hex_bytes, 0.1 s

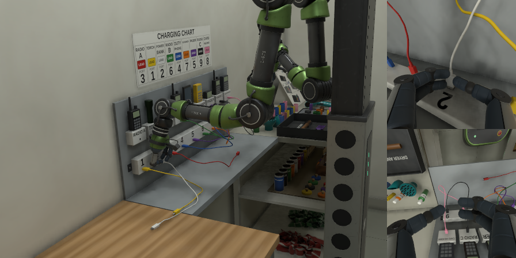R 338 364 1930, -20 97 11, -49 0 -87, 21, tips 0 -19 130, 12 19 130, -12 18 130. L -155 549 1485, 0 89 46, -55 38 -74, 6, tips 0 11 127, 12 -11 130, -12 -15 132. Base. Camera 646, -2 27 96, 100 6 0

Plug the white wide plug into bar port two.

800800800800800800D528008008008008008008008008008108007F98578497CDFFF80080080080080C7F4800800800800800800
